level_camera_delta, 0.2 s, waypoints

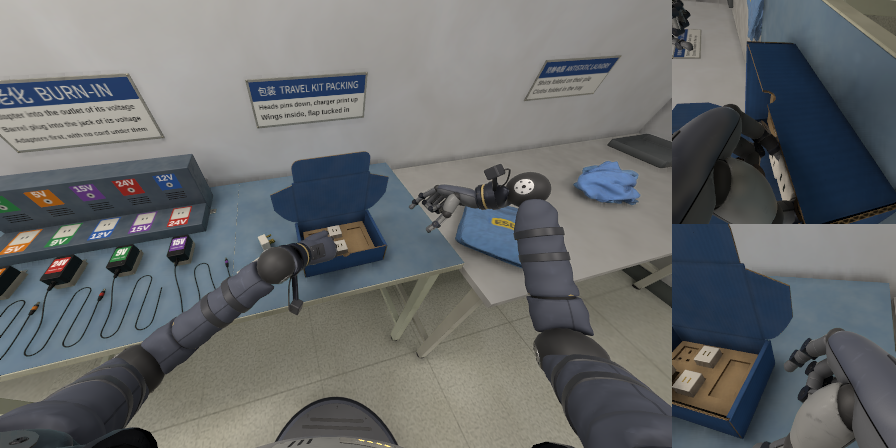R 231 419 436, -64 74 -18, -26 0 96, 50, tips 15 2 125, 15 92 126, 7 43 74, -10 41 66, -21 39 60. L -47 523 402, -16 71 69, -97 3 -26, 21, tips 15 -22 124, 16 -71 125, 6 -45 63, -10 -43 56, -22 -41 51. Head 1 46. Camera 587, 0 72 70, 100 0 0

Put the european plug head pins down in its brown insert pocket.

R500500500500500500499t500500500i500500500m500500500r500500500l500499499 L500502500500500500485t501483496i502517496m500500500r500500500l501501500
